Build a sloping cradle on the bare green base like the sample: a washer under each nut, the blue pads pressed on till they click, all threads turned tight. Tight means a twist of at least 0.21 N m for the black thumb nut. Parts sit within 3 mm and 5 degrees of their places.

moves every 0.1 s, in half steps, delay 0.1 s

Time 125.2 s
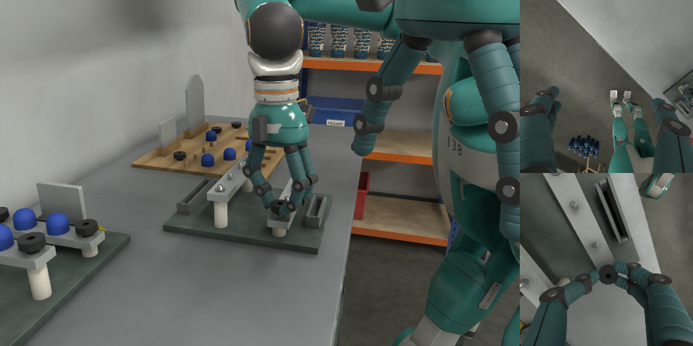C521 R508561393505600496574494433018t500483644i512517646m488518646e503488469 L531520323500600500458500591126t500575645i512426647m488426647e603459307

R504500503500606500500
R503500501500608500500e503484501
R503500501500606500500
R503500501500608500500
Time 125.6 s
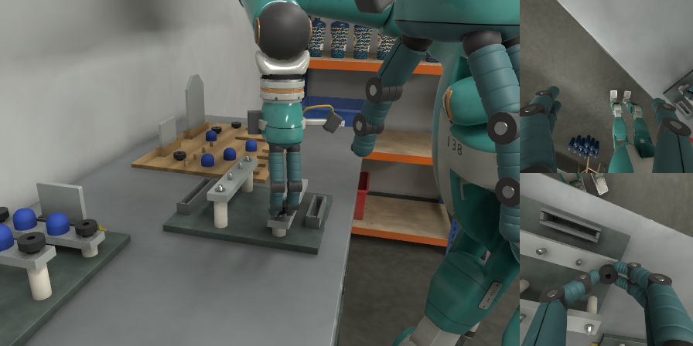C521 R509561393501600494503494400018t500483644i512517646m488518646e504485470 L531520323500600500458500591126t500575645i512426647m488426647e603459307

R502500499500608500500e504484489
R502500499501608502500
R502500499501608502500
R502500499498608501500
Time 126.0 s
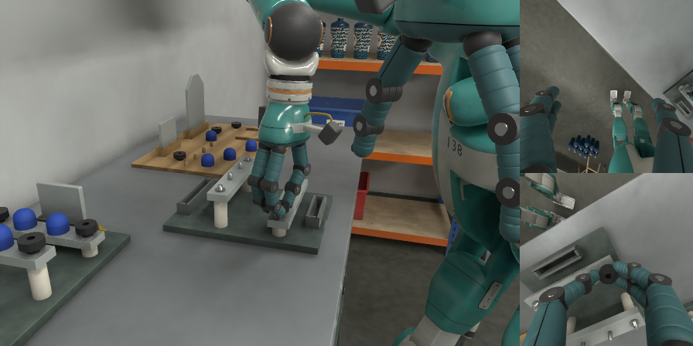C521 R509561393496600496430494429018t500483644i512517646m488518646e504481468 L531520323500600500458500591126t500575645i512426647m488426647e603459307

R499500498498608501500e505486484
R499500498500608500500
R499500498501606502500
R499500498501606502500e506488481
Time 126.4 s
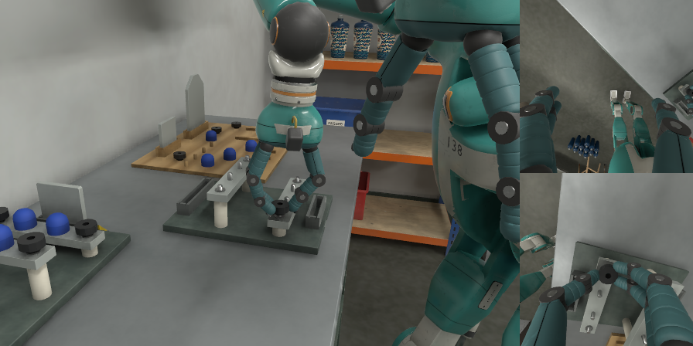C521 R509561393494600500400494503018t500483644i512517646m488518646e505479464 L531520323500600500458500591126t500575645i512426647m488426647e603459307

R497500499500606500500
R497500499500606500500
R497500499501604502500e506490486
R498500501501584502500
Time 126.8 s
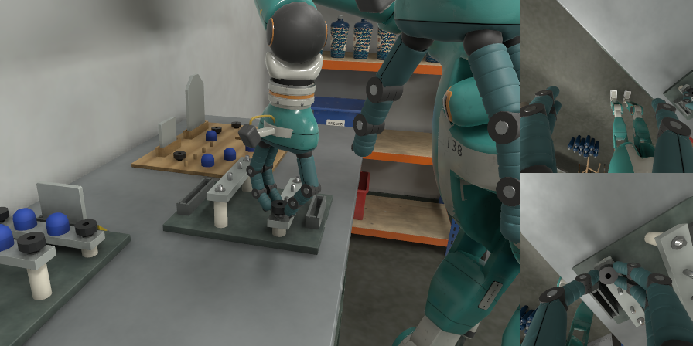C521 R509561392496600504433494574018t500483644i512517646m488518646e506478461 L531520323500600500458500591126t500575645i512426647m488426647e603459307

R498500501501562502500
R498500501500534500500
R499500503500512500500
hold
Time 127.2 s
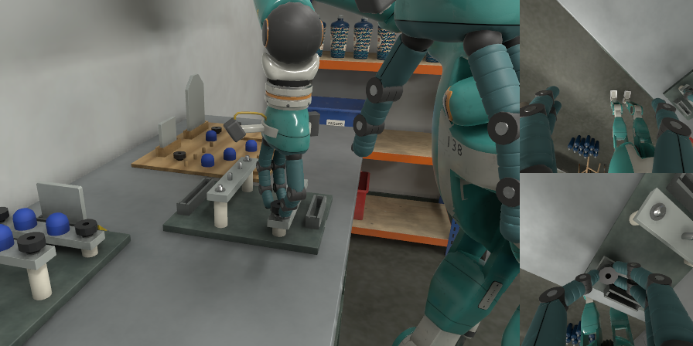C521 R509561392497600506466494594018t500483644i512517646m488518646e507477459 L531520323500600500458500591126t500575645i512426647m488426647e603459307

hold
R499498503495494498500t500509497i500492498m500492498
R500496504488484495500t500500501i500499500m500499500
R499496503491470496500t500499500i500501500m500502500
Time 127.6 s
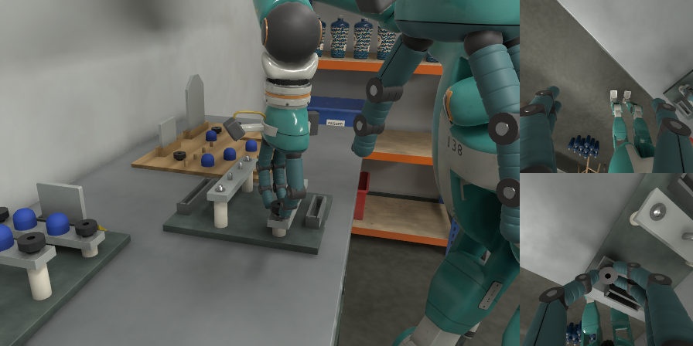C521 R509561392498600503464497593018t500482645i512517646m488518646e507477460 L531520323500600500458500591126t500575645i512426647m488426647e603459307

R501496502498456496500t500498500i500503500m500503500e498502505
R503498501501436497500t500498499i500504500m500504500
R503500501500416500500t500499499
R501500502500402500500e496510506
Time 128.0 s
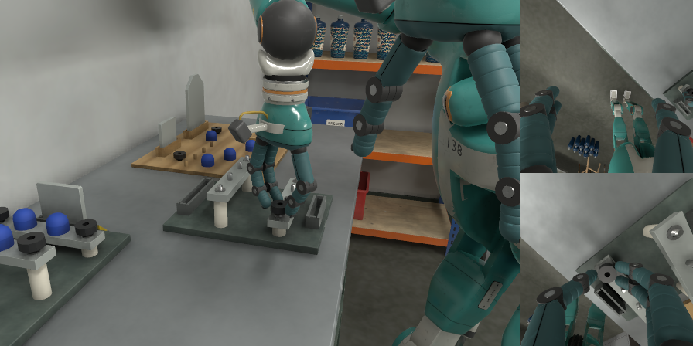C521 R509561393500600501430500571025t500479645i512521646m488521646e506478463 L531520323500600500458500591126t500575645i512426647m488426647e603459307

R501500502500394500500t500499500i500501500
R500500500500394500500t500498500i500502500m500501500
R501500502499392498500m500501500e496510506
R498500501499392498500
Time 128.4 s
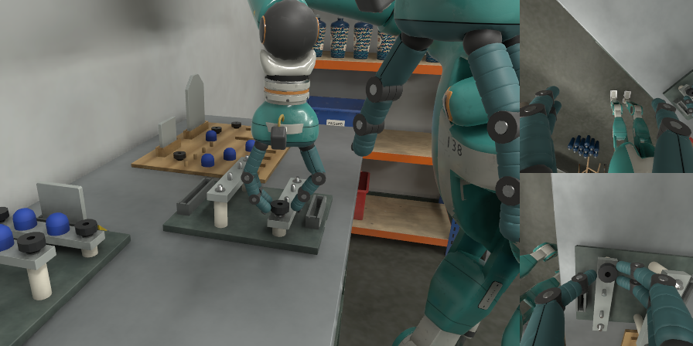C521 R509561393500600500400500500028t500477645i512522646m488522646e505481465 L531520323500600500458500591126t500575645i512426647m488426647e603459307

R498500501500392500500t500499500m500501500
R499500503502390499500e498510501
R501500502502390499500
R500500500499392498500
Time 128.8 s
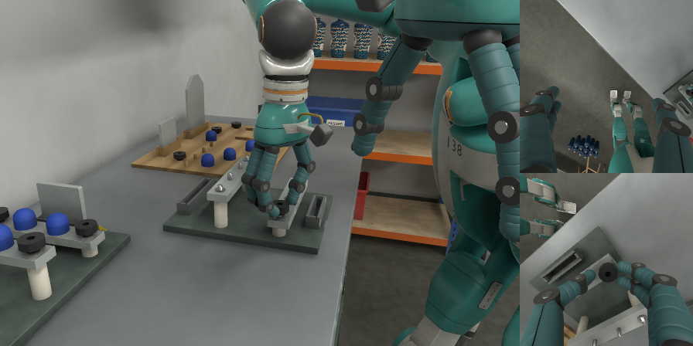C521 R509561393500600500433500426030t500476645i512523646m488523646e504483466 L531520323500600500458500591126t500575645i512426647m488426647e603459307

R498502501499392498500e497510504
R496500500500392500500
R497500499500392500500
R500500500500392500500e498506501
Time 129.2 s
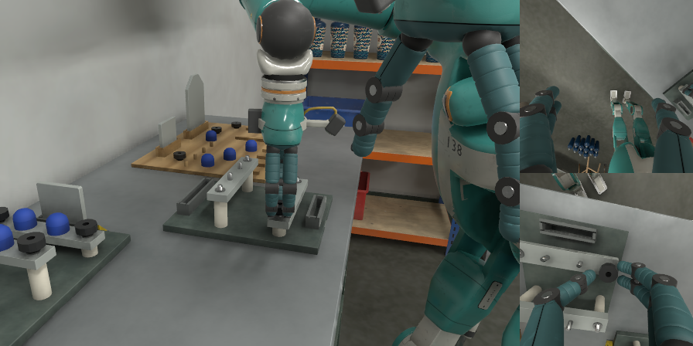C521 R508561393500600500508500400030t500476645i512523646m488523646e504485467 L531520323500600500458500591126t500575645i512426647m488426647e603459307

R500500500500390500500
R499500498502390499500
R497500499502390499500e500506500
R499500498500392500500
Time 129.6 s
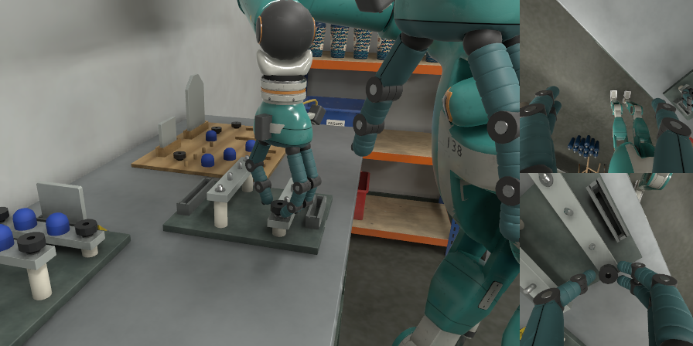C521 R508561393500600500579500439030t500476645i512523646m488523646e503488467 L531520323500600500458500591126t500575645i512426647m488426647e603459307

R499500498500392500500
R501502497501392497500e499508498
R501500497499392498500
R501498497500392500500
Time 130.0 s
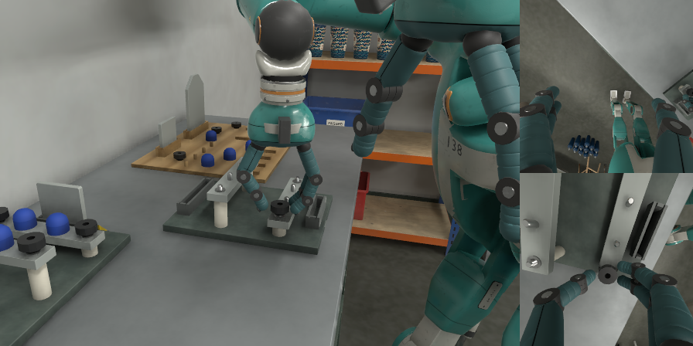C521 R508561393500600500599500517030t500476645i512523646m488523646e503489467 L531520323500600500458500591126t500575645i512426647m488426647e603459307

R500500500500392500500e499504498
R500500500500392500500
R500500500500394500500
R502500499500412500500
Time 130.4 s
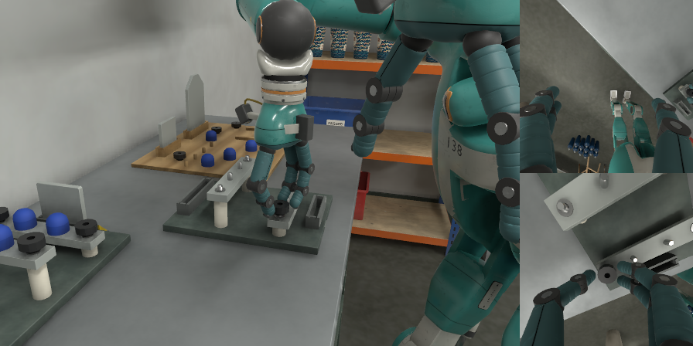C521 R508561393500600500555500584030t500476645i512523646m488523646e503490467 L531520323500600500458500591126t500575645i512426647m488426647e603459307

R502500499500438500500e501498497
R500500500500466500500
hold
hold
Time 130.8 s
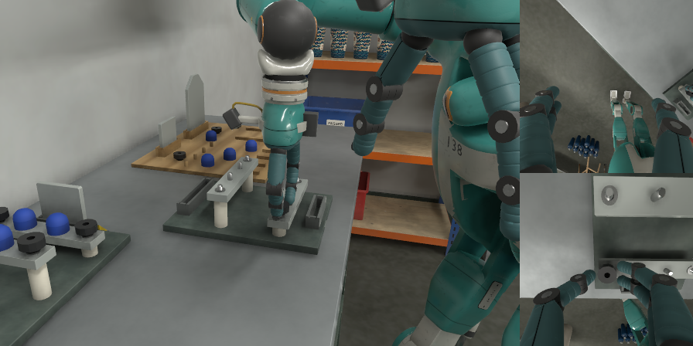C521 R509561392499600500518500598030t500476645i512523646m488523646e503491467 L531520323500600500458500591126t500575645i512426647m488426647e603459307

hold
Rt500503500i500496500m500497500
Ri500495500m500496500
Rt500503500m500496500
Rt500503501i500495500m500496500
